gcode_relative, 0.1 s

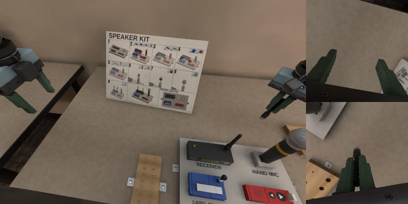R 525 -344 151, 1 0 -100, 64 77 0, 9. L 415 360 212, 0 0 -100, 100 0 0, 69. Base. Camera 207 10 482, 66 9 -75, 13 -99 0

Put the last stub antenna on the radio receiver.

T1 G91 G1 X-8.3 Y27.1 Z2.3 A0.1 B0.1 C11.0 S0.0
